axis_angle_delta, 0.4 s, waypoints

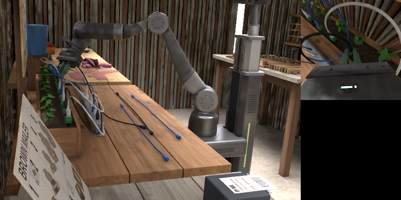R 745 -110 959, 50 51 -70, 71 -70 0, 12. Base. Camera 844 1543 1275, -30 -92 -25, -95 30 5

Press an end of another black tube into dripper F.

position: 0.0 1.0 -0.1; gripper: 0.0
base: 0.0 0.0 0.0
